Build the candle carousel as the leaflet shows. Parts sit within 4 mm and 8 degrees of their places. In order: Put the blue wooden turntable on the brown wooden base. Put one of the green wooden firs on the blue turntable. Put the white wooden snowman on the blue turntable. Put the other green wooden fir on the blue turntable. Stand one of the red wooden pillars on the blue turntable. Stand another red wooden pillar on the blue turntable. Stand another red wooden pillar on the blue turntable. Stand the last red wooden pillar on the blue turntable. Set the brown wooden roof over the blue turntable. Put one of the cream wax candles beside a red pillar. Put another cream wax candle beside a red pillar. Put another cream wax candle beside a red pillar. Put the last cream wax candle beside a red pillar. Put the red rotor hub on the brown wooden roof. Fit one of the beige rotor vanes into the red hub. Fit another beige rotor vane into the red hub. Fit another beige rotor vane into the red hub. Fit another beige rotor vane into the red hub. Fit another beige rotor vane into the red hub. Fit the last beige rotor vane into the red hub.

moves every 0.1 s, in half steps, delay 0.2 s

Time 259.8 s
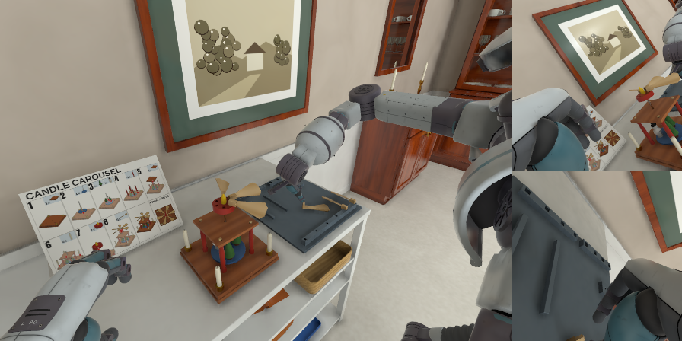C528 R544644462548587513483495598014t522534653i523582655m509555593e608557494 L440592312495586551508551414062t522483653i530401654m506401654e527625239

R512520501e492494497
R506508499
R500500500500500500500
hold
hold
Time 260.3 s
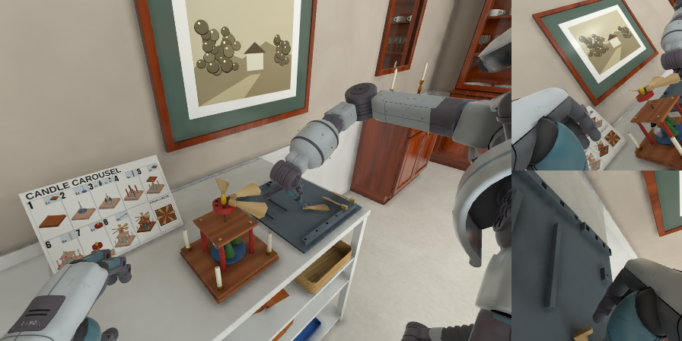C528 R546649463553585508492496600014t522534653i523582655m509555593e604556491 L440592312495586551508551415062t522483653i530401654m506401654e527625239

R503506500
R507514500e498492499
R514526501e494484495
R519532504e490478493
R520532503e491482496
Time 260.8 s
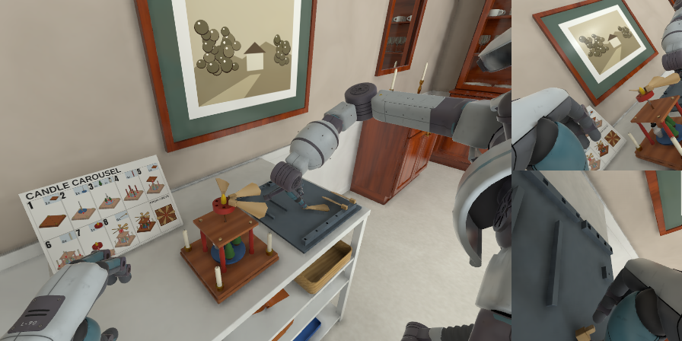C528 R547651463553585508492496600014t522534653i523582655m509555593e604556491 L440592312495586551508551415062t522483653i530401654m506401654e527625239

R515524504e492484497
R510516503e495490496
hold
hold
Ri500499500
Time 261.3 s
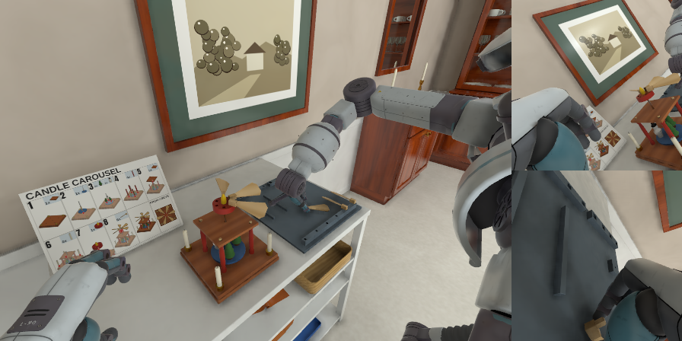C528 R550657464553585508492495600014t521534653i523582655m509555593e602551490 L440592312495586551508551415062t522483653i530401654m506401654e527625239

Rt500503500i500496500
Rt500504500i500494500
hold
Rt501504500i501494500
R500500500t501504500i501494500
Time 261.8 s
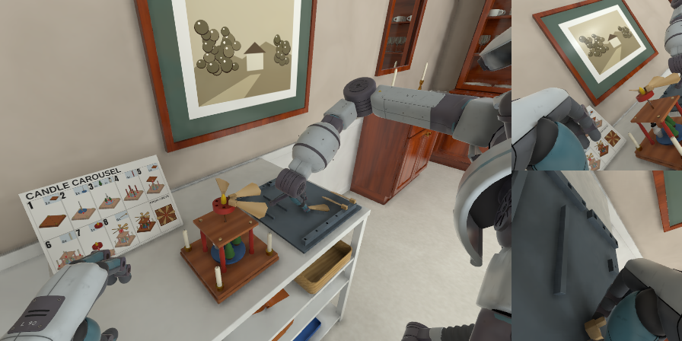C528 R550657464553585508492496600009t521537653i523578655m509555593e602551490 L440592312495586551508551415062t522483653i530401654m506401654e527625240

Ri501494500
Rt500504500i501494500
Rt500504500i501493500
Rt500501500i501497499
Rt500505498i501492497m500500498
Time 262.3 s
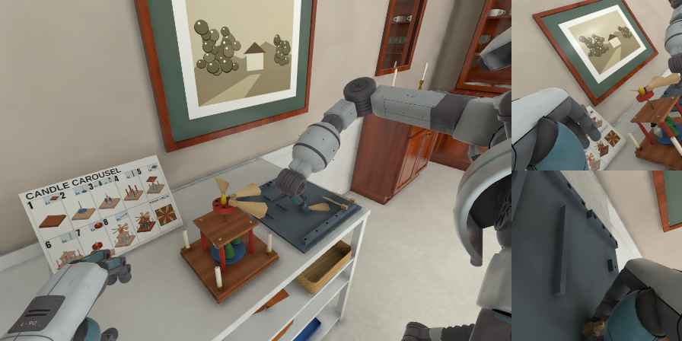C528 R550657464553585508492496600002t522541653i524572656m509555593e602551490 L440592312495586551508551415062t522483653i530401654m506401654e527625240

Rt501511497i502488495m500499496
Rt501510497i500496497
Rt502508498i501498498m500500496
Ri501496498m500500496
Rt501505499m500500496
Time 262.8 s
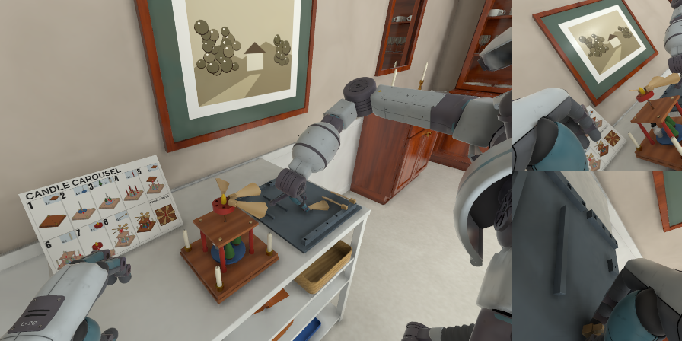C528 R550657464553585508492496600000t521541653i524569655m509554589e602551490 L440592312495586551508551415062t522483653i530401654m506401654e527625240

Ri501493498m500500496
Ri501494498m500500496
R494496498m500500496
R484490495
R472478491m500501498
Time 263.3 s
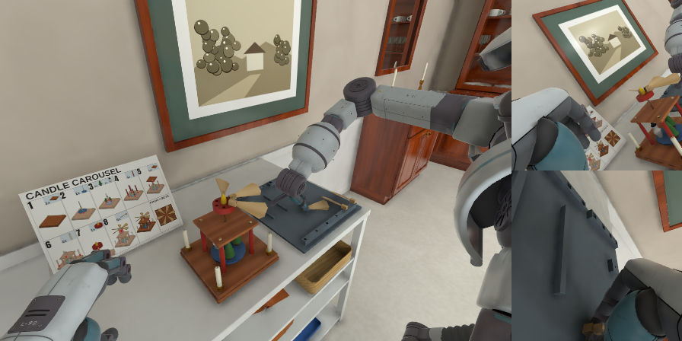C528 R550657464553585508492496600000t521541653i525569655m509554583e602551490 L440592312495586551508551415062t522483653i530401654m506401654e527625240

R462464487e466458475
R468458486500494507500e476438479
R480462490498486519500t502506498m500501499e509444502
R496472495495480526500t502508498i501493498e542464524
R503472500494478531500t502506498i501494498m500500499e559470534
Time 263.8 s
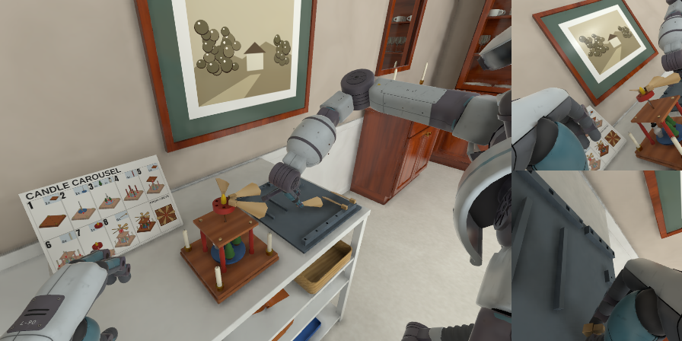C528 R543650461549586509490495599000t521541653i525569655m509555581e596543486 L440592312495586551508551415062t522483653i530401654m506401654e527625240

R504476501492478531500t501507498i501493498m500500499e571484538
R506482499491478528500t501509498i501491497e576502542
R502476501490478530500t501510497i501490496e578492536
R508488499490478527500t502511497i502488496
R503474502488478529500t502513496i502487495
